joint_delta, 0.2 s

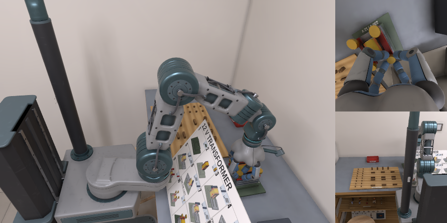R joints 10 -7 6 118 0 56 157, 543 -41 101, 0 0 -100, -93 -36 0, 23, tips 0 -20 156, 21 0 157, 0 22 157, -21 0 157. Torso joints 576. Base. Camera 186 -508 764, 13 79 -60, 99 -15 2

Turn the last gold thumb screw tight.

R526462501498498499322506t500497500i503500500m500502500r497500500 B500500500
